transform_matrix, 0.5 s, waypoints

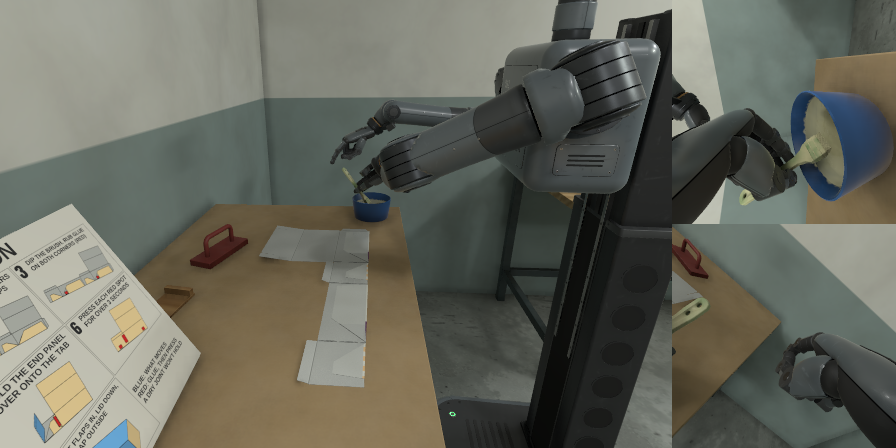R 502 -512 132, 18 2 -98, 97 14 18, 0, tips 35 77 94, 30 110 121, 6 40 65, -13 37 59. L 456 -353 90, 76 -16 -63, 20 98 0, 8, tips 17 -34 123, 24 -57 125, 6 -58 124, -14 -43 56. Base. Camera 358 841 440, 13 -92 -37, -99 -14 -1
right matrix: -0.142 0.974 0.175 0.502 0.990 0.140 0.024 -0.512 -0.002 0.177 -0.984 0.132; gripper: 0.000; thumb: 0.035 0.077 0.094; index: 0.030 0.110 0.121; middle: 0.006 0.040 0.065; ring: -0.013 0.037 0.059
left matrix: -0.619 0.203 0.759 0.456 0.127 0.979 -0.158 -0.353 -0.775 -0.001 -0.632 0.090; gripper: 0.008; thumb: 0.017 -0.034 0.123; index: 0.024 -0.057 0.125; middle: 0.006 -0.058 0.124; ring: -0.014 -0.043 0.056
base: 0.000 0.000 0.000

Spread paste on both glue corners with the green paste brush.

right thumb: 0.036 0.077 0.095; ring: -0.013 0.037 0.060
left matrix: -0.619 0.203 0.758 0.461 0.128 0.979 -0.158 -0.354 -0.775 -0.001 -0.633 0.134; gripper: 0.000; thumb: 0.019 -0.053 0.117; index: 0.023 -0.046 0.121; middle: 0.006 -0.051 0.121
